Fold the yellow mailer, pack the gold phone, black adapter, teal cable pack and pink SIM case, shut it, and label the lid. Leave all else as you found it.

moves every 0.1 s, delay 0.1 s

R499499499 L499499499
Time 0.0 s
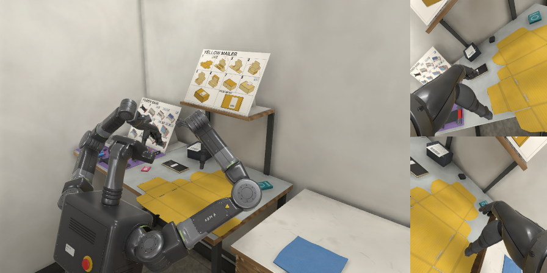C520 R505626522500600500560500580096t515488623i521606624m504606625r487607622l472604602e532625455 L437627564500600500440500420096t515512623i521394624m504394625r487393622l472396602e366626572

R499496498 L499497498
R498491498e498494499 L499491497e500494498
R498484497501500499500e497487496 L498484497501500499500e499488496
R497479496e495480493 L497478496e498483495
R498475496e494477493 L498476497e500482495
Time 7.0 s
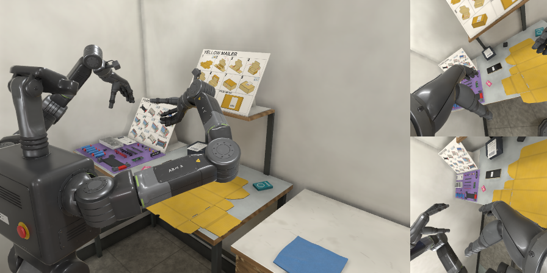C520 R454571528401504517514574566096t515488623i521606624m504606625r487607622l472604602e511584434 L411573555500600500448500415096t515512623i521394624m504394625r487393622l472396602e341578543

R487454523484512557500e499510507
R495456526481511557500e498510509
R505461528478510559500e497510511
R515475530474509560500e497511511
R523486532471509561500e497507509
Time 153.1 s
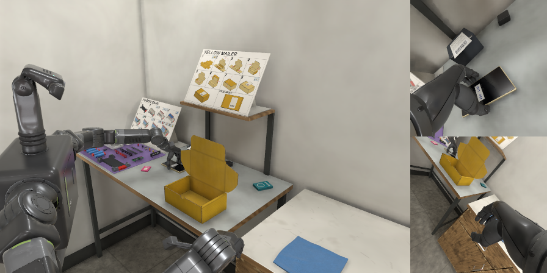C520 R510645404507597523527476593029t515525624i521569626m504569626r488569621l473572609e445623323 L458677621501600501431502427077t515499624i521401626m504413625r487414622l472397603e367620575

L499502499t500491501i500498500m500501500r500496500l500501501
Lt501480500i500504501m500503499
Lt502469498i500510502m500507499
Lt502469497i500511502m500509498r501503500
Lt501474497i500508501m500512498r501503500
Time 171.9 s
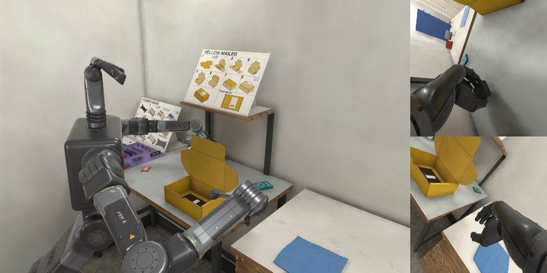C520 R536645455507597523528476593029t515525624i521569626m504569626r488569621l473572609e469623375 L512668610535592518451502587039t515481624i521427625m504427625r487432622l472431609e411622625

L467490488495489504500
L467487490494488504500
L468484494494487504500
L468483496494486505500
L469481498494485506500
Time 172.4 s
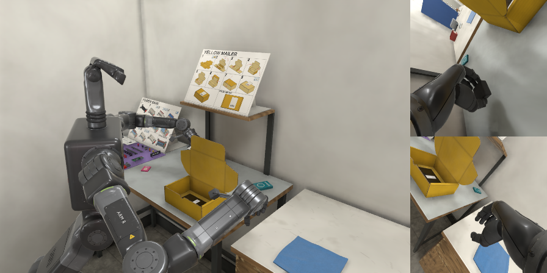C520 R536645455507597523528476593029t515525624i521569626m504569626r488569621l473572609e469623375 L495663605526595516434505575039t515481624i521427625m504427625r487432622l472431609e395614628

L470481499494485506500
L469480500494485505500
L469480500494485505500
L470480500494485506500
L470480500494485506500
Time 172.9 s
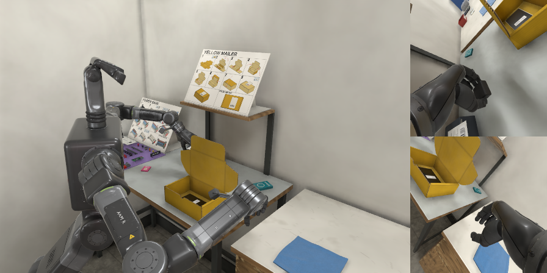C520 R535645455507597523528476593029t515525624i521569626m504569626r488569621l473572609e469623375 L479654604513599511416505554039t515481624i521428625m504427625r487432622l472431609e380602628

L470480500494485506500
L470480500494485505500e469479490
L470480500494485505500e471480488
L472482501494486505500
L481488501496491504500
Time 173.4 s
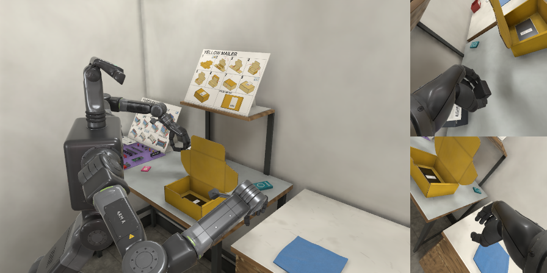C520 R535645455507597523528476593029t515525624i521569626m504569626r488569621l473572609e469623375 L464644604503600502405502530039t515481624i521428625m504427625r487432622l472431609e365590623

L493495500
hold
hold
hold
hold
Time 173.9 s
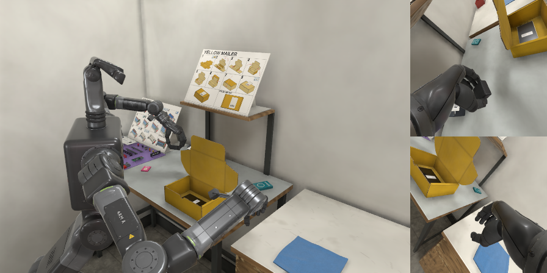C520 R535645455507597523528476593029t515525624i521569626m504569626r488569621l473572609e469623375 L460642604500600500403500525039t515481624i521428625m504427625r487432622l472431609e361587621

hold
L501499500
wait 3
B499498503
B497493510
B495484522
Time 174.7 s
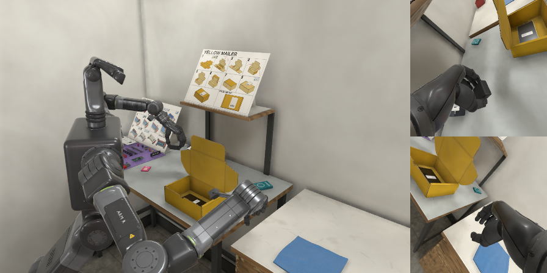C520 R536645455507597523527476593029t515525624i521569626m504569626r488569621l473572609e469623375 L460642604500600500403500524039t515481624i521428625m504427625r487432622l472431609e360587621

B492475534
B490467545
B488460555
B487454563
B485449569
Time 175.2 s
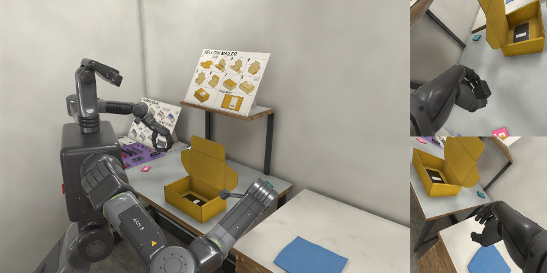C520 R540645458503597524513476596029t515525624i521569626m504569626r488569621l473572609e484623370 L442642594500600500400500509039t515481624i521428625m504427625r487432622l472431609e344587599

B484445575
Lm501505499 B484442579
B484441580
B484441579
B484441579
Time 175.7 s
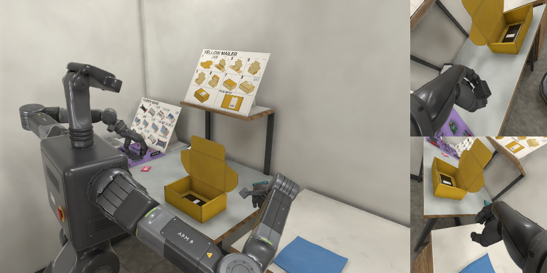C520 R546645466497597524486476596029t515525624i521569626m504569626r488569621l473572609e516623366 L414642569500600500402500481039t515481624i521428625m504427625r487432622l472431609e319587549

B485445575
B486450569
B488456561
B489461553
B490469543
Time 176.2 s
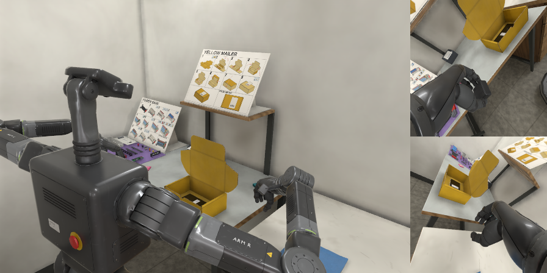C520 R550645475490597522462476589029t515525624i521569626m504569626r488569621l473572609e548623371 L397642541500600500410500457039t515481624i521428625m505427625r487432622l472431609e309587495

B492477532
B495485521
B498493509
hold
hold
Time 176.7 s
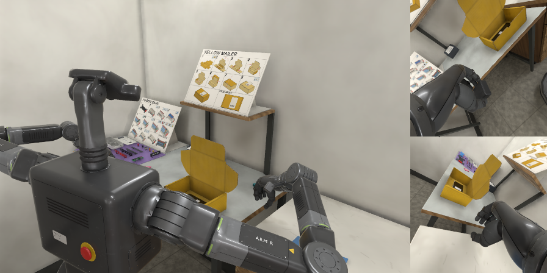C520 R551645478489597521454476585029t515525624i521569626m504569626r488569621l473572609e560623376 L392642531500600500414500449039t515481624i521428625m505427625r487431622l472431609e309587473

hold
hold
hold
hold
hold
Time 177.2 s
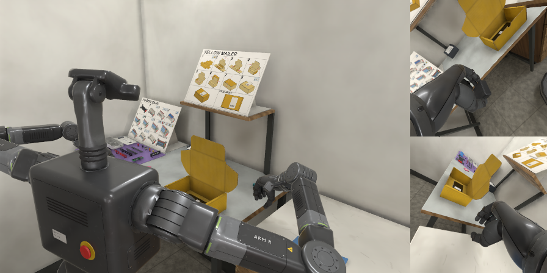C520 R551645479489597521454476586029t515525624i521569626m504569626r488569621l473572609e560623375 L392642532500600500414500449039t515481624i521428625m505427625r487431622l472431609e309587474

hold
L523497499502498502500
L547494497505497505500
L562491496507496506500
L561491498508495505500
L561490499508494505500e558549567
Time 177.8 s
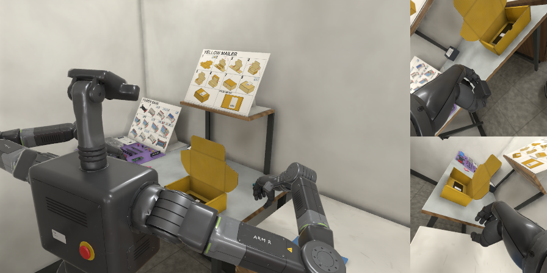C520 R550645478489597521454476586029t515525624i521569626m504569626r488569621l473572609e560623375 L406640531495600505415498447039t515481624i521428625m505427625r487432622l472431609e316597488

L561490498508494505500e573541564
L560490497508495506500
L560491495507495506500
L560492495507496506500
L560493495507496505500
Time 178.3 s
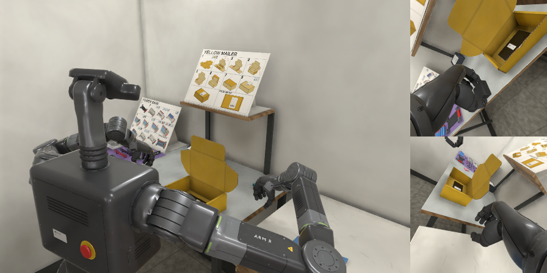C520 R551645479489597521454476586029t515525624i521569626m504569626r488569621l473572609e560623375 L436636531485597517421498438039t515481624i521428625m505427625r487432622l472431609e352616518

L558499495508496505500e576490516
L558506495508495505500e570485510
L552519497507496505500e558492503
L547531497506496504500
L538542498505497503500
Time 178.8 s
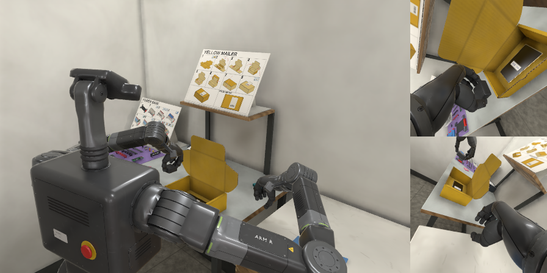C520 R551645479489597521454476586029t515525624i521569626m504569626r488569621l473572609e560623375 L466637529474593527427499432039t515481624i521428625m505427625r487432622l472431609e389613526

L530545498504498502500
L516532499
L505514499
L498502500500500500500
hold
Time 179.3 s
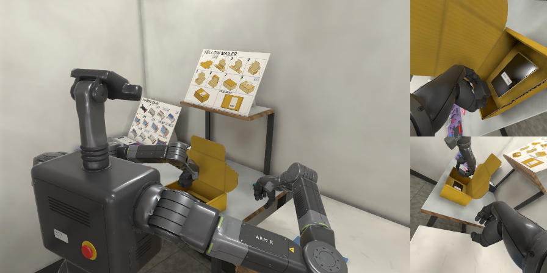C520 R551645479489597521454476586029t515525624i521569626m504569626r488569621l473572609e560623375 L479653529469590531429500429039t515481624i521428625m505427625r487432622l472431609e402620523

hold
L502509503t501482496i499509498m499505499r501503499
L505520507
L506527509
L505526508
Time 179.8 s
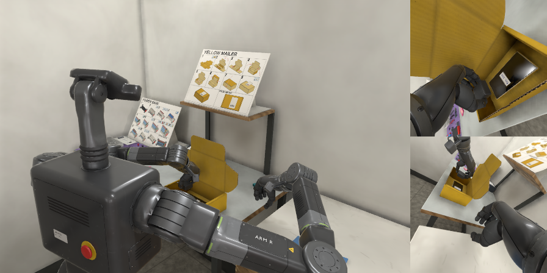C520 R551645479489597521454476586029t515525624i521569626m504569626r488569621l473572609e560623375 L480657530468590531429499429039t515481624i520427625m504427626r488432621l472431609e402622522

L503526505
L501526502500499499500e500509497
L499522500
L499515500
L499506500
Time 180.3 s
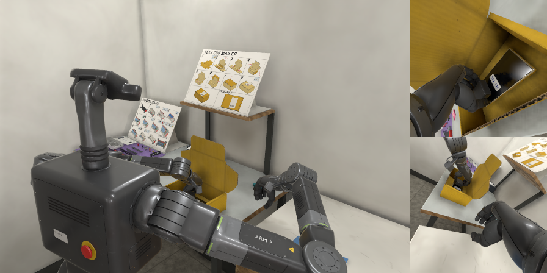C520 R551645479489597521454476586029t515525624i521569626m504569626r488569621l473572609e560623375 L482671533469590530430500429039t515481624i520427625m503427626r488432621l472431609e403627520

L499501500t500487498i500507499m501504499r500501500
Lt500495500i500502500m500501500
Lt500501500i500499500m500499500r500499500l500499500
Lt500501500i500499500m500499500l500498500
Lt500502500i500498500m500498500r500497500l500497500
L498500500t500502500i500498500m500497500r500497500l500497500
Lt500505500i500494500m500493500r500493500l500493500
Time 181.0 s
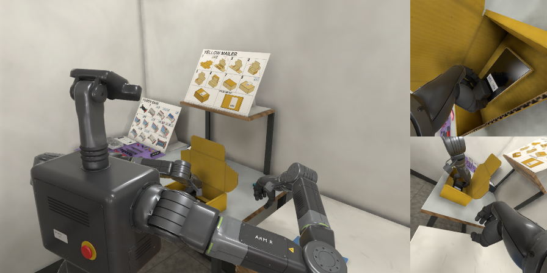C520 R551645479489597521454476586029t515525624i521569626m504569626r488569621l473572609e560623375 L482672533469590530430500429043t515483624i520425625m504425626r488431621l472429609e402628520

Lt500505500i500494500m500493500r500487500l500487500
Li501495500r500490500
hold
hold
hold
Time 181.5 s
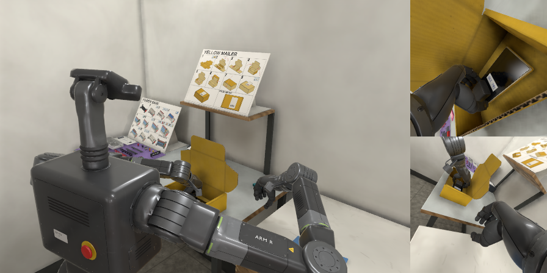C520 R551645479489597521454476586029t515525624i521569626m504569626r488569621l473572609e560623375 L482673533469590530430500429056t515489624i521418625m503417626r488418621l472416609e402628520

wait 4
L498498499
hold
hold
hold
R501490482498505499500 L497483499
R504481464496510499500 L496466497
R506474453494513499500 L492455493
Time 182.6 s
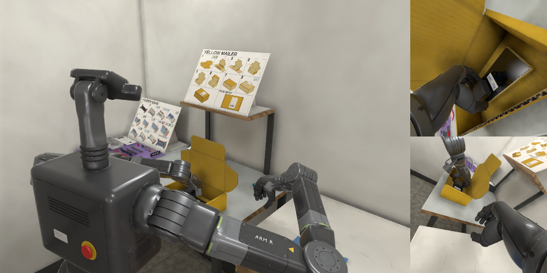C520 R551645477489597520456477587029t515525624i521569626m504569626r488569621l473572609e560621373 L481671533469590530430500429056t515489624i521418625m503417626r488418621l472416609e402627520

R505475453494514499500 L486457489499502500500
R505475454494514499500 L474466491496506498500
R505475456494513499500e471420459 L462476494492510496500e452490509
R505475456494513499500 L455484497489513494500
R506475455494513499500 L455486497488515493500
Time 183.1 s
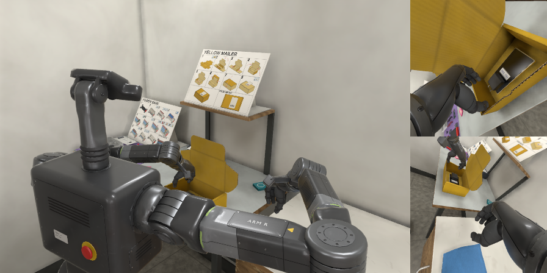C520 R555633453495599513477486596029t515525624i521569626m504569626r488569621l473572609e552587349 L472653529474592528425499434056t515489624i521418625m503417626r488418621l472416609e392620524

R507476455494513499500 L457487496488515493500
R508476454494514499500 L457487496488515494500
R507477455493514499500 L457487497488514494500
R506478458493512499500 L456488497488514494500
R504485473496508500500 L456488498488515493500
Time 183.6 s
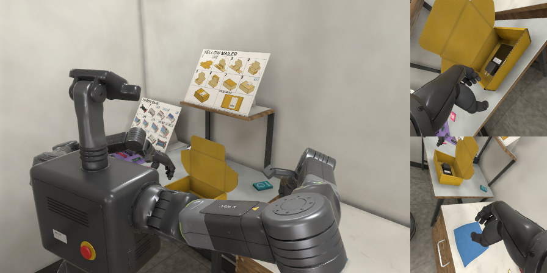C520 R559621430499600504501496600029t515525624i521569626m504569626r488569621l473572609e532566334 L451646526490599514410497456056t515489624i521418625m503417626r488418621l472416609e358617520

R501493490498503500500 L460489498488514494500
L474492500492509496500
hold
R502501502
hold
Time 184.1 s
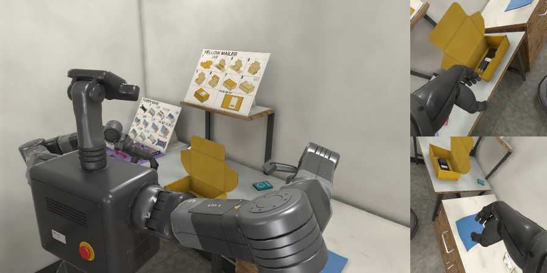C520 R560617423500600500508500600029t515525624i521569626m504569626r488569621l473572609e526563330 L436642524500600501404500473056t515489624i521418625m503417626r488418621l472416609e337612510

hold
hold
R500499501
R502500503 L500500502
L501501502
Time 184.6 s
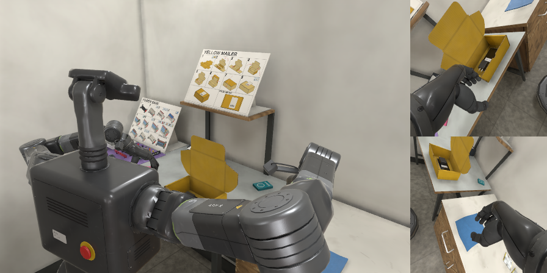C520 R560617423500600500507500600029t515525624i521569626m504569626r488569621l473572609e526563330 L436642524500600500404500473056t515489624i521418625m503417626r488418621l472416609e338612511

hold
hold
hold
hold
B504504500
B510512500
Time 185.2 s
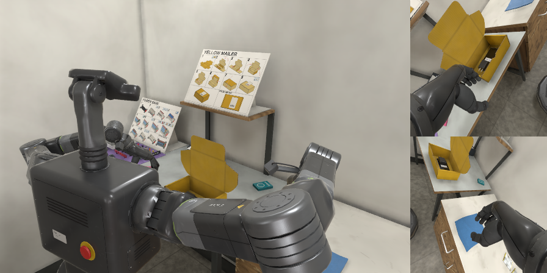C520 R561617423500600500507500600029t515525624i521569626m504569626r488569621l473572609e526564331 L436642524500600500404500473056t515489624i521418625m503417626r488418621l472416609e338612511

B518520500
B525528500
B532535501
B537541501
B540545500
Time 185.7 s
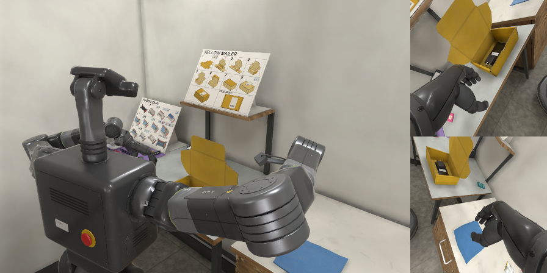C520 R556617438500600500507500600029t515525624i521569626m504569626r488569621l473572609e522563346 L431642539500600500404500473056t515489624i521418625m503417626r488418621l472416609e333612525

B543548500
B545550501
B546551501
B545550500
B542547500
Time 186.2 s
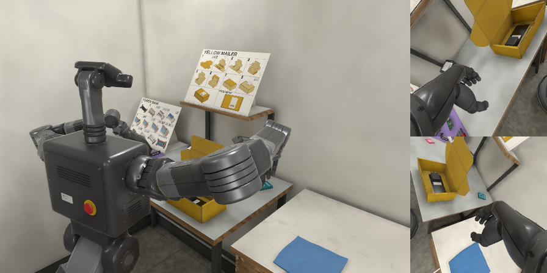C520 R545617471500600500507500600029t515525624i521569626m504569626r488569621l473572609e511564379 L420642572500600500404500473056t515489624i521418625m503417626r488418621l472416609e321612558

B539544501
B534539501
B528532500
B522525500
B515517500
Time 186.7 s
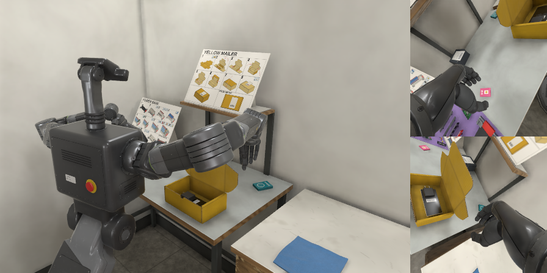C520 R535617500500600499507501600029t515525624i521569626m504569626r488569621l473572609e501564406 L410643600500600500404500473056t515489624i521418625m503417626r488418621l472416609e312612585

B508508500
hold
hold
hold
hold
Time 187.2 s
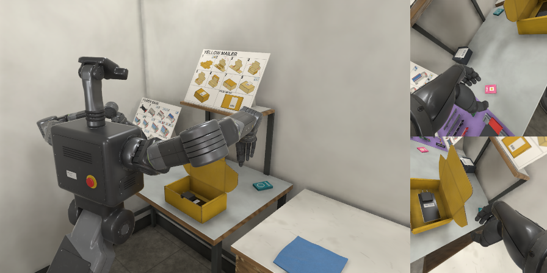C520 R533617505500600500507500600029t515525624i521569626m504569626r488569621l473572609e499564412 L409642605500600500404500473056t515489624i521418625m503417626r488418621l472416609e310612591

hold
hold
hold
hold
R509515515500495500500t500499500m500501500r500501500l500501500
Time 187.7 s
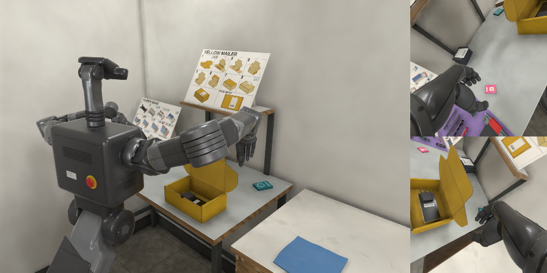C520 R533617505500600500507500600029t515525624i521569626m504569626r488569621l473572609e499564412 L408642605500600500404500473056t515489624i521418625m503417626r488418621l472416609e310612591

R518531530501489500500t500494500i500506500m500506500r500507500l500506500
R524542539501486501500t500488500i500512500m500512500r500512500l500511500
R525541539501486500500t500484500i500516500m500516500r500514500l500516500
R524539539501487500500t500482500i500517500m500517500r500516500l500514499
R524537540502488499500t500487500i500512500m500513500r500513500l500509499
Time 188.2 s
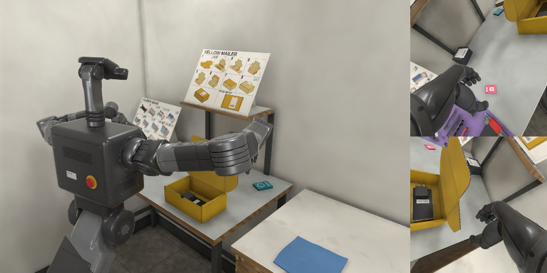C520 R541632518499600501490499600052t515514624i521581626m504581626r488581621l472584609e517576423 L409642605499600500404500473056t515489624i521418625m503417626r488418621l472416609e310612591

R524535540502490499500t500492500
R525532541501491499500l500503499
R526529544501493499500l500502499
R527527547501494499500l500502499
R527524548500495499500
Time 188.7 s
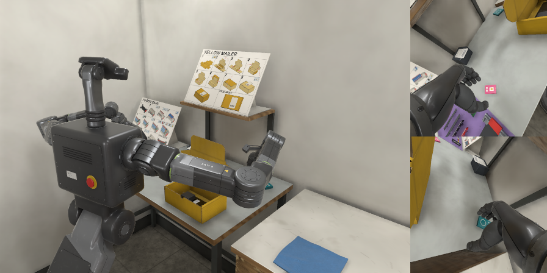C520 R554650538498600503473497596078t515500624i521593626m504593626r488594621l472593608e532613446 L409642605500600500404500473056t515489624i521418625m503417626r488418621l472416609e310612591

R527522549500496499500
R527520550
R526518546501498498500
R517510529
R507503511
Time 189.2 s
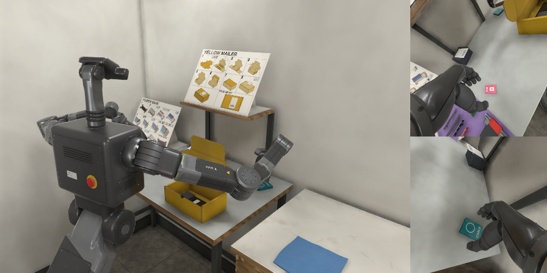C520 R567662563498600503467497594078t515500625i521593626m504593626r488594621l473592608e532626480 L409642605499600500404499473056t515489624i521418625m503417626r488418621l472416609e310612591

R502497499
hold
R500497499500500500500
hold
hold
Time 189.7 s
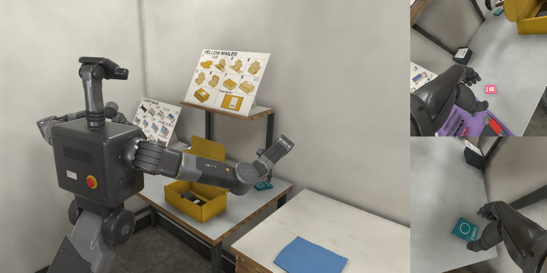C520 R569663565499600503466497594078t515500625i521593626m504593626r488594621l473592608e532625485 L409642605500600500404500473056t515489624i521418625m503417626r488418621l472416609e310612591

hold
hold
hold
R500498498
R500498497
R499498498
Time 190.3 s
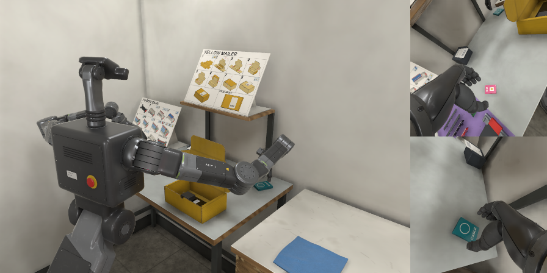C520 R569663565499600503466497594078t515500625i521593626m504593626r488594621l473592608e532625485 L409643605499600500404500473056t515489624i521418625m503417626r488418621l472416609e310612591

hold
hold
hold
R498510499
R497521499500499500500
R496527499
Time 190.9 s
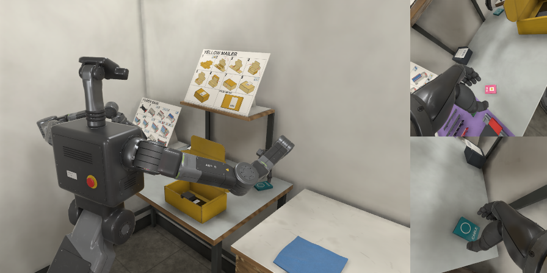C520 R569666565499600503466497594078t515500625i521593626m504593626r488594621l473592608e532626484 L409642605500600500404500473056t515489624i521418625m503417626r488418621l472416609e310612591

R497523500e498507499
R498519500
R499514499
R499508499
hold
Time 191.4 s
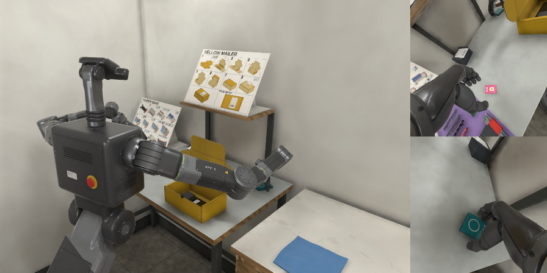C520 R568676565498600503465497594078t515500625i521593626m504593626r488594621l473592608e530630484 L409642605499600500404500473056t515489624i521418625m503417626r488418621l472416609e310612591

R499499500
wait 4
R499499500
Rt500501500
hold
hold
Rt500505500i500497500m500496500r500495500l500494501
Rl500494501
Rt500505500i500497500m500496500r500495500l500496500
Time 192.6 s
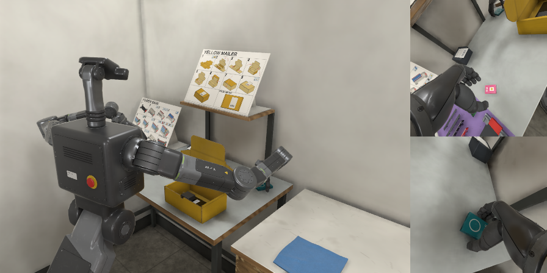C520 R568677565499600503465497594074t515502624i521591626m504591626r488591621l473587610e530630484 L409642605500600500404500473056t515489624i521418625m503417626r488418621l472416609e310612591

Rt500505500i500497500m500495500r500495500l499501499
Rt500505500i500497500m500495500r500495500
Rt500505500i500497500m500495500r500495500l499503498
Rt500505500i500497500m500495500r500495500l499503498
Rt500505500i500497499m500495499r500495500l499503498
